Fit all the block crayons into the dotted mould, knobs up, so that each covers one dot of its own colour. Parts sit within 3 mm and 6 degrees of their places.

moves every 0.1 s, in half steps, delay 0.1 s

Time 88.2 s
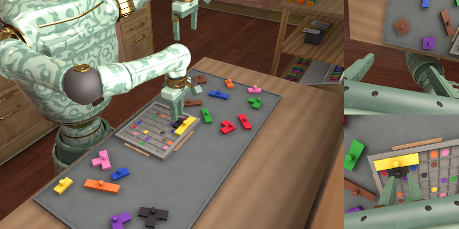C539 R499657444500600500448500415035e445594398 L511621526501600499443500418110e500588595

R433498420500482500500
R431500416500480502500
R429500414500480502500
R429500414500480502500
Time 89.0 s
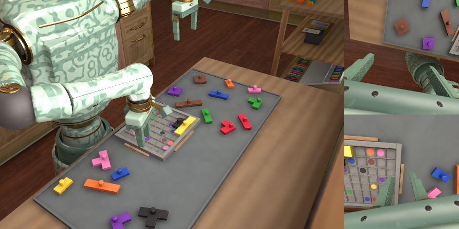C539 R473656412500600500472500404034e415589369 L511621526500600499443500418110e500588595

R436516425500482502500
R448522436498484502500
R464524458498490500500
R481520476500496500500
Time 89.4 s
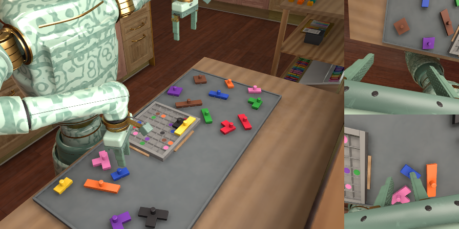C539 R460659396500600500484500401034e398589363 L511621526501600499443500418110e500588595

R493512493500498500500
R498504498
hold
hold
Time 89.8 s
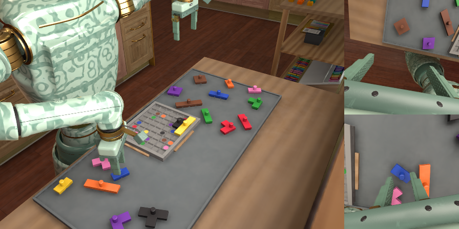C539 R458662393500600500487500401034e394591362 L511621526501600499443500418110e500588595

R496508501500500500496
R496520499
R496526499500500500496
R498526500
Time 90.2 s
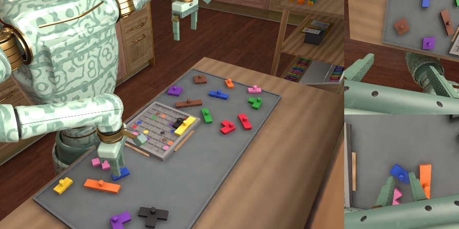C539 R457665393500600500487500401026e394592362 L511621526501600499443500418110e500588595

R498518500500500500496
R498512500
R498504500500500500497
hold
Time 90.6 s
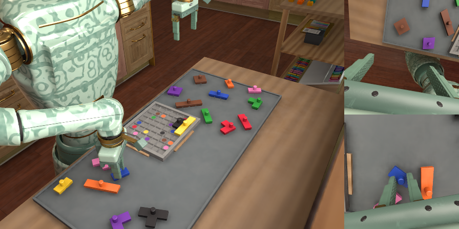C539 R457667393500600500487500401019e394594362 L511621526501600499443500418110e500588595

R498504500500500500496
hold
R498504500500500500496
hold
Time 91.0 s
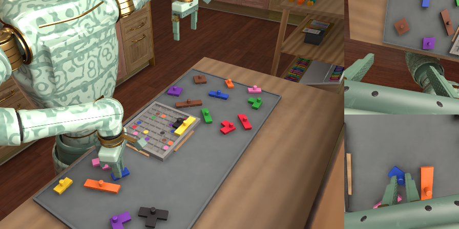C539 R457667393500600500487500401013e394594362 L511621526501600499443500418110e500588595

R500504500500500502497
hold
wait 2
R500494500
R500478502500502500500
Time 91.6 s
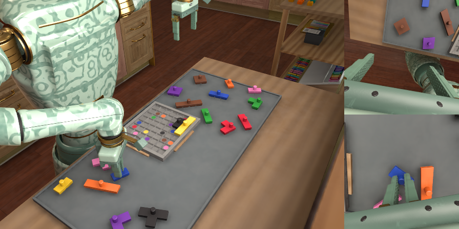C539 R457667393500600500487500401013e395594362 L511621526501600499443500418110e500588595

R505458505500504500500
R510446515500510500500
R529444541500526500500
R549450566500544500497
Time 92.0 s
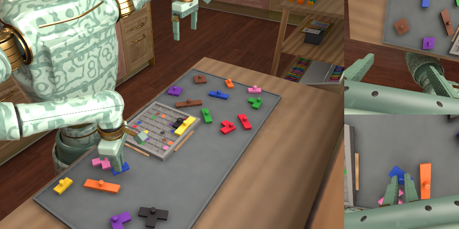C539 R458660394500600500484500401013e395590362 L511621526501600499443500418110e500588595

R563468585500556500500
R570484592500562500500
R570496594500566500500
R571500596500566500500
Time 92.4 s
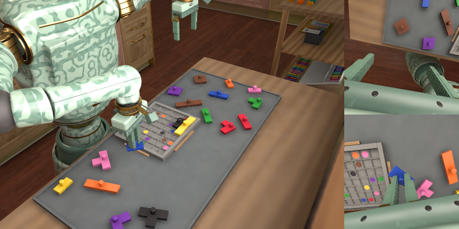C539 R470653410500600500449500414012e412590368 L511621526501600500443500418110e501588595

R571502596500564500500
R568504594500564498500
R563510585500558498500
R553516570500550498500
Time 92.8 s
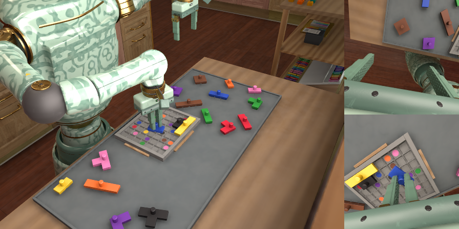C539 R485654429499600500416499446012e431594381 L511621526501600500443500418110e501588594

R536516546500532498500
R517514524500518498500
R507508507
hold
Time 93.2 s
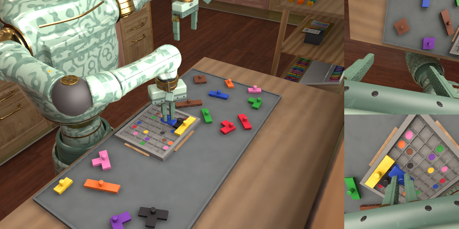C539 R493657440500600500405500469012e440598391 L511621526501600499443500418110e500588594

hold
R498500500
R498502500
R496510501
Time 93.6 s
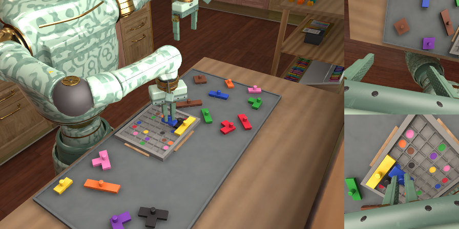C539 R493657441500600500405500470012e440598391 L511621526501600499443500418110e500588595

R494518501
R496522501
R498522500
R498520500
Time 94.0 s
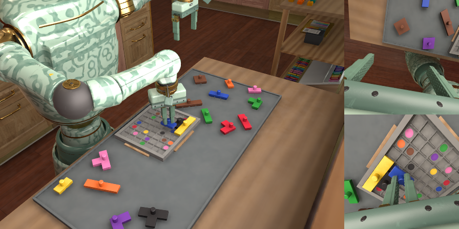C539 R493661441500600500405500470012e440600391 L511621526501600499443500418110e500588595

R498516500
R500510500
R502508500
R502508500
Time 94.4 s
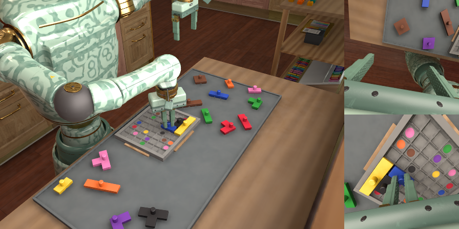C539 R493664441500600500405500470012e440603391 L511621526501600499443500418110e500588595

R500508500
hold
R498502500
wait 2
R498502500500500502506
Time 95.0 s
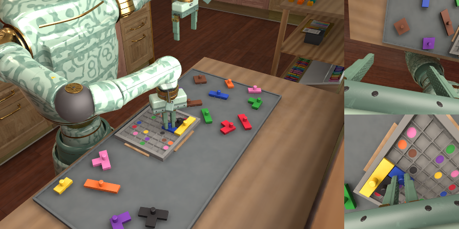C539 R493665441500600500405500470012e440603392 L511621526501600499443500418110e500588595

hold
R498502500500500500500
hold
hold
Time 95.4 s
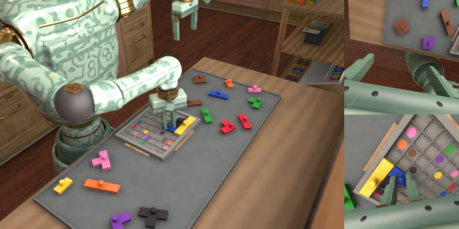C539 R493665441500600500405500470018e440603392 L511621526501600499443500418110e500588595

hold
R498484500
R498466498
R498452488
R497452474500500500515
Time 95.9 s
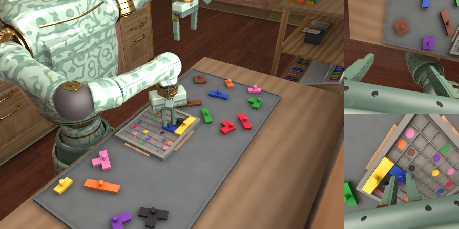C539 R493661440500600500405500470018e440602391 L511621526500600499443500418110e500588595

R493468442
R489488415
R485498397
R484498391
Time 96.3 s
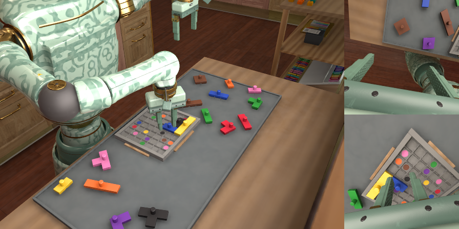C539 R491656427500600500405500470033e435597385 L511621526501600499443500418110e500588595

R484498389500502500500
R484500389
R484500391
R484500391
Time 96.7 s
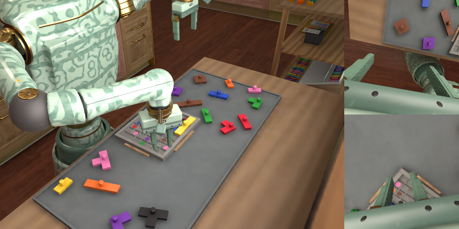C539 R488656404500600501404500471033e424595375 L511621526501600499443500418110e500588595

R486500391
R486500389
R486502389498502500500
R484506393
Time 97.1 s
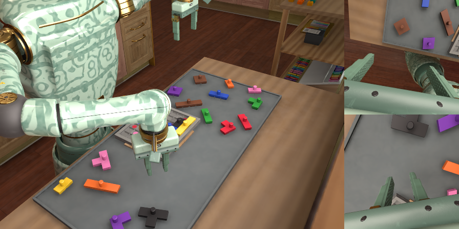C539 R485656381500600501404500471033e415594369 L511621526501600499443500418110e500588595

R486516403
R487524417
R491524447
R496518472
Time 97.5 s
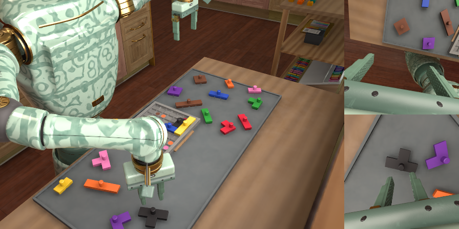C539 R483660362500600500404500472033e411595368 L511621526501600499443500418110e500588595

R499510490
hold
hold
hold
hold
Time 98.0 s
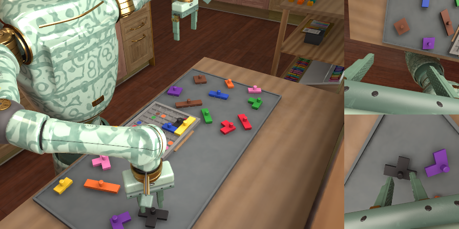C539 R483662360500600500404500472033e411596368 L511621526501600499443500418110e500588595

hold
R500498502
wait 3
R502510500500500500496
R502520500
R502526502500500500496
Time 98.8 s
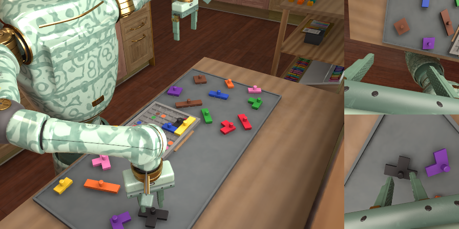C539 R483662360500600500404500472031e412597368 L511621526501600499443500418110e500588595

R500524502500500500496
R500518500500500500496
R500510498500500500496
R498504500500500500496
